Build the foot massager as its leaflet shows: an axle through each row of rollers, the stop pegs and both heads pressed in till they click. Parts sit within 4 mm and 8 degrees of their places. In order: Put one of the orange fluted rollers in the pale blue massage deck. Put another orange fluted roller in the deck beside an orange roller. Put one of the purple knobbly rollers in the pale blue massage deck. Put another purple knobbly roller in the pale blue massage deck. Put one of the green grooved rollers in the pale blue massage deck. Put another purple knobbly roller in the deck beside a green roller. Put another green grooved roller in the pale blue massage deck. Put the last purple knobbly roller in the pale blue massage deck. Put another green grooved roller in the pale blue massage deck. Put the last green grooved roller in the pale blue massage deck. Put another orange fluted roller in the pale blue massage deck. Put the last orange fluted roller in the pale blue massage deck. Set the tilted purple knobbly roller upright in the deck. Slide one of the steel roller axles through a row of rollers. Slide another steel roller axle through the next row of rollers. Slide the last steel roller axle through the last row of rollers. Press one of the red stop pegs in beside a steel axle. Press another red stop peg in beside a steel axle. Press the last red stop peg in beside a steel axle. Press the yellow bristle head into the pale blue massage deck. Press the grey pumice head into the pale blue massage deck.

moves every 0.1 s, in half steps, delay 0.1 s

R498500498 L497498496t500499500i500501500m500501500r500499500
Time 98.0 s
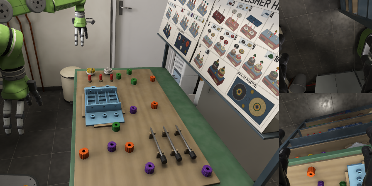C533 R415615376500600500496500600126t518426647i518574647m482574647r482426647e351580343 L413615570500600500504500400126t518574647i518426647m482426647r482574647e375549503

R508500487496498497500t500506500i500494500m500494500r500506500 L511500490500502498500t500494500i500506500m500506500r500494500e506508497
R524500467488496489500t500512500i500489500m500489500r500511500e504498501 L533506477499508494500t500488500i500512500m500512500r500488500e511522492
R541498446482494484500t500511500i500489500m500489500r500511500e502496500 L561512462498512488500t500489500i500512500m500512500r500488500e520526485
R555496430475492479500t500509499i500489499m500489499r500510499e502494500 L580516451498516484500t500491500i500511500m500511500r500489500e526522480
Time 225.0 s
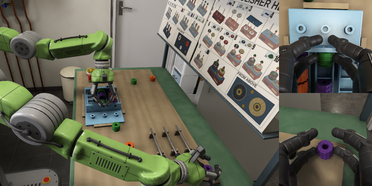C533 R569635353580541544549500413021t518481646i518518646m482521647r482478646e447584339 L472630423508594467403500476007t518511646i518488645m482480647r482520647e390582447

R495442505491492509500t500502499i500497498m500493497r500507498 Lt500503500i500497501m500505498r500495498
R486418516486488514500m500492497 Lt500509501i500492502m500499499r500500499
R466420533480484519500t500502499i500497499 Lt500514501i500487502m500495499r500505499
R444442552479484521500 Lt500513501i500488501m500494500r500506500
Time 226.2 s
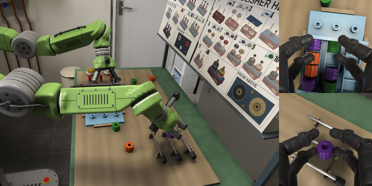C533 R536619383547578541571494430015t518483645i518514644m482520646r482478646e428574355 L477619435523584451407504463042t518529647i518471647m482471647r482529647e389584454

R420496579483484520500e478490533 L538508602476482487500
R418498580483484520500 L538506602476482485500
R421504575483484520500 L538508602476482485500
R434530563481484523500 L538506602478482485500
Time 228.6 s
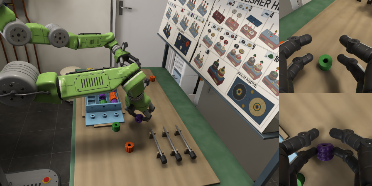C533 R513626410520588543591499459015t518483645i518514644m482520646r482478646e425572363 L502625495564540434428500430044t518530647i518470647m482470647r482530647e405583487

R435454539494466501500
R418474549494468503500
R414484554494470503500
R413490556494470503500
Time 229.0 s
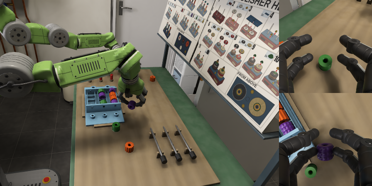C533 R499617418511590543598498480015t518483645i518514644m482520646r482478646e419570366 L502625495564540434428500430044t518530647i518470647m482470647r482530647e405583487

R413490556496468503500
R412490554496470503500
R412492554496470503500
R414496552494468503500
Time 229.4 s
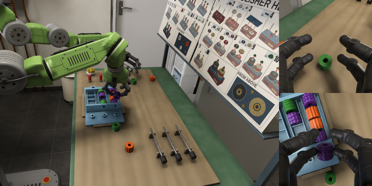C533 R482615430502591541600498500015t518483645i518514644m482520646r482478646e413572368 L502625495564540434428500430044t518530647i518470647m482470647r482530647e405583487

R420506549494468503500
R446526533496472503500
R474540516498478502500
R492530501498488502500
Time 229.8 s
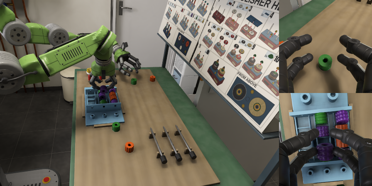C533 R469618438493593537598499521015t518483645i518514644m482520646r482478646e411574371 L502625495564540434428500430044t518530647i518470647m482470647r482530647e405583487

R497512496
hold
hold
R498498498
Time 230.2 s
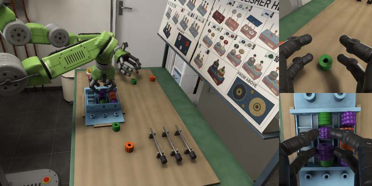C533 R468621438491593536597500524015t518483645i518514644m482520646r482478646e411574372 L502625495564540434428500430044t518530647i518470647m482470647r482530647e405583487

hold
R500500498 L499498496
R499502496
hold
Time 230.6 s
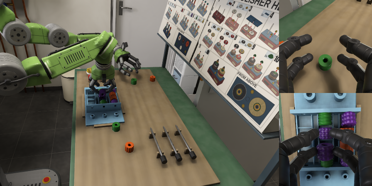C533 R468621439491593536597500524015t518483645i518514644m482520646r482478646e411574372 L502625495564540434428500430044t518530647i518470647m482470647r482530647e405583487

hold
hold
L497498496
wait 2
R499498496
hold
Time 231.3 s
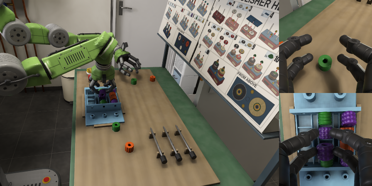C533 R468622438491593536597500524015t518483645i518514644m482520646r482478646e411574371 L502625495564540434428500430044t518530647i518470647m482470647r482530647e405583486

hold
R498498498
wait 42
R500508498506500501500i500501500 L499508496t500499500i500501500m500501500r500499500
R502516498512500502500t500499501m500494499r500506499 L499518496
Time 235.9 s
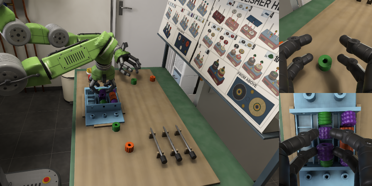C533 R468622438490592537597500524015t518483645i518514644m482520646r482478646e411575371 L502625495564540434428500430044t518530647i518470647m482470647r482530647e405583486

R501526494514500502500i500502501m500495499r500505499 L501528494
R501528492514498502500m500495499 L503530494
R499526494t500499500i500502501 L503532492
R497518496504500501500m500496499r500505499 L503526494t500497500i500503500m500503500r500497500
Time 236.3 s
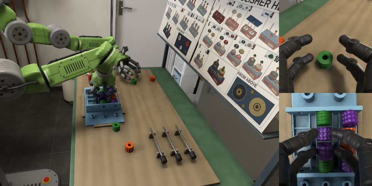C533 R469627438488588545597500525018t518482646i518516645m482520646r482478646e411578369 L503632494564540434428500430042t518529647i518471647m482471647r482529647e406584487

R498510498r500504499 L501520494t500491500i500509500m500509500r500492500
R497504496i500501500 L499510496t500487500i500512500m500512500r500488500
R499500494 L497506496t500488500i500512500m500512500r500488500
R499500492498500498500 Lt500497499i500504499m500504499r500496499
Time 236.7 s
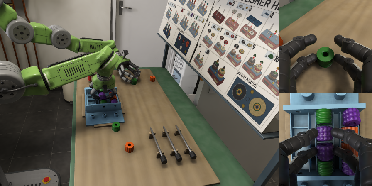C533 R469629438488588546597500525020t518481645i518517645m482520646r482478646e410579369 L503635493564540434428500430020t518517647i518481647m482479648r482522647e407584488

R500502498492500497500 Li500502499m500505498r500496498
R499504504483500496500 Lm500505497
R497506506481500494500 L500498498i500500499r500496498
R497504504483500494500
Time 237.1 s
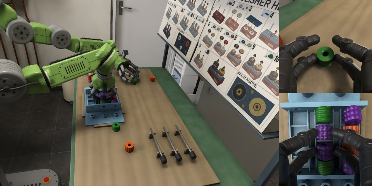C533 R469630438491592537597500525020t518481645i518517645m482520646r482478646e411578371 L504635493564540434428500430019t518518646i518483646m482479647r482522647e407584488

R496502503
Lm500504499
R497500496500500500500
hold
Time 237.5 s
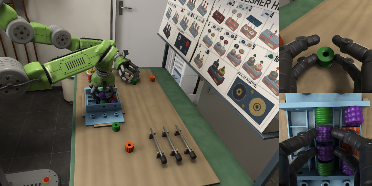C533 R469630439492594533597500525020t518481645i518517645m482520646r482478646e411578372 L504635493564540434428500430019t518518646i518483645m482479646r482522646e407584488

hold
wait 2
R497502496
hold
Re507532505
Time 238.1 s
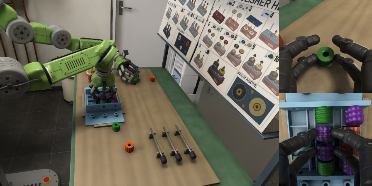C533 R469631438492594533597500525020t518481645i518517645m482521646r482478646e411578372 L504635493564540434428500430019t518518646i518483645m482479646r482522646e407584488

hold
hold
Re507522505
Re507522505
hold
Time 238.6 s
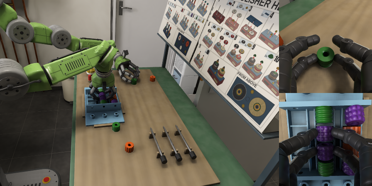C533 R469631438492594533597500525020t518481645i518517645m482521646r482478646e411579372 L504635493564540434428500430019t518518646i518483645m482479646r482522646e407584488

hold
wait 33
Rt500499500i500501500m500497499r500503499 L503494494512500511500t500498499i500501499m500506498r500493498
Rt500497501i500504501m500500499r500501500 L507490489523502523500i500503499m500507498r500492498
Rt500494501i500507501m500504500r500497500 L508488485530500528500t500498499m500508498
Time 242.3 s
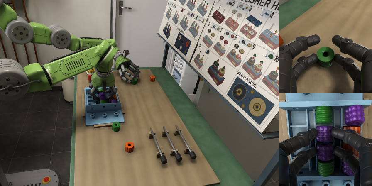C533 R469631438492594533597500525021t518481645i518518645m482521646r482478646e411579372 L504635493562546436428500430017t518517646i518484645m482479646r482522646e407584487

Rt500493501i500508501m500506500r500496500 L510488485530500528500
R500496498r500496500 L510492485530500528500t500499500
R500492498m500505500 L510494487530500528500
R500474498508500503500m500504501 L510496487530500528500
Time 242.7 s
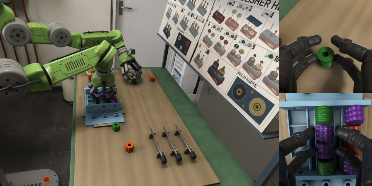C533 R469630438492594533597500525036t518474646i518526646m482526646r482474646e411578372 L506634490548572450428500430014t518515645i518486644m482480646r482522646e411579481

R499456494519500506500m500502501 L510496487530500528500
R507448477527500506500m500500501 L510498485530500528500
R517454457533500508500t500497500i500504500m500502500r500497500 L510500483530500528500
R528476436536500509500 L510502483530500530500
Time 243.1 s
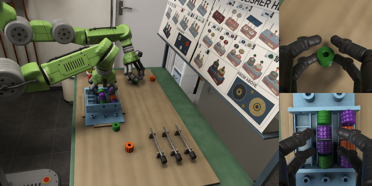C533 R470621435488587549597499524038t518473647i518527646m482528647r482473646e410577367 L508635489532589467428500430013t518515645i518486644m482480646r482522646e418572476

R536496419536500509500t500497500r500497500 L510504485528500527500
R540508410536500511500 L509504489
R542512408538500509500 L505502491500500498500
R540510410538500509500 L501502494490500489500
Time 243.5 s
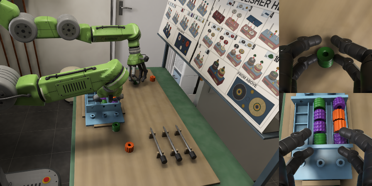C533 R478621418483570569597500524044t518470647i518530646m482530647r482470647e413579359 L510635486522595477428500430013t518515645i518486644m482480646r482522646e424568473

R538510410536500509500 L499504496486500488500
R539510412536500509500 L499506496486500488500
R539514416533500508500 L501506494486500488500
R530516435527500506500 L501506494488500487500
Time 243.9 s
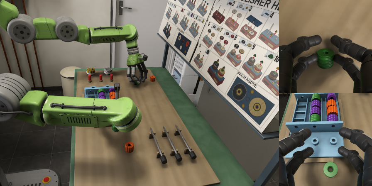C533 R486623401479549585597500524044t518470647i518530646m482530647r482470647e423580351 L511636485529591470428500430013t518515645i518486644m482480646r482522646e422570474

R517518459519500506500 L501506496488500487500
R504512483510500503500
L496498501
R498498500 L496476501498504498500
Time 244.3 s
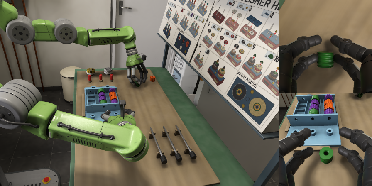C533 R489625395478540589597500525044t518470647i518530646m482530647r482470647e428580348 L512636485534588466428500430013t518515645i518486644m482480646r482522646e420572475

L496448499500510500500
L488418489502514500500
L474410475502518502500
L449430452503520504500
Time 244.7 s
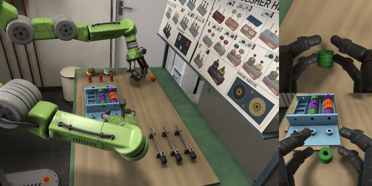C533 R489625395478540589597500524044t518470647i518530646m482530647r482470647e428580348 L509623483531588464423501437013t518515645i518486644m482480646r482522646e419567474

L427462435504520503500
L413484425503520504500
L413488425503518504500
L413492425503518504500
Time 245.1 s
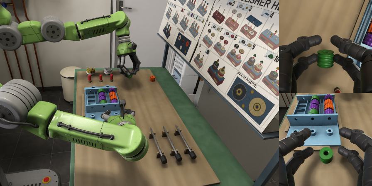C533 R489625395478540589597500524044t518470647i518530646m482530647r482470647e428580348 L494617469525590463415502447013t518515645i518486644m482480646r482522646e406570465

L415492425503518504500
L415492423501520504500
L415490423501520504500
L413492425501518506500
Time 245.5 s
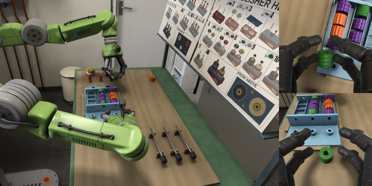C533 R489625395478540589597500525044t518470647i518530646m482530647r482470647e428580348 L479616456520591463410502457013t518515645i518486644m482480646r482522646e395572459

L413492425503518506500
L413498425503520504500
L418504428503520504500
L441526449501518504500
